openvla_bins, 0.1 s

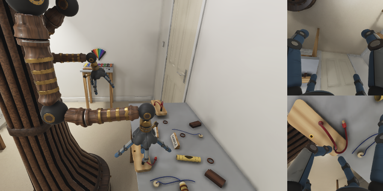R 0 326 835, -5 89 45, 17 45 -88, 32, tips 0 -26 179, 145 0 158, 0 26 179, -145 0 159. L -377 -96 1397, 13 72 69, -94 -14 32, 195, tips 0 110 179, 110 0 179, 0 -110 179, -110 0 179. Base. Camera 757, 6 -89 -45

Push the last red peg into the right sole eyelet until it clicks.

128 128 128 128 128 128 41 128 128 128 128 128 128 128 128 128 128 128 128 128 128 128 128 128 128 255 128 128 128 128 128 128 128 128 128 128 128 128 128 128 128
